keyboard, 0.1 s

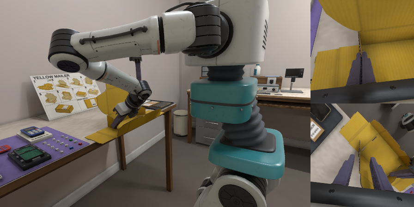R -96 94 926, 1 100 0, 6 0 -100, 40. L -209 276 734, -60 70 39, 54 0 84, 2. Base. Camera 300, -1 23 97, 100 4 0

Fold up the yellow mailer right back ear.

R> f1 s1 L> x2
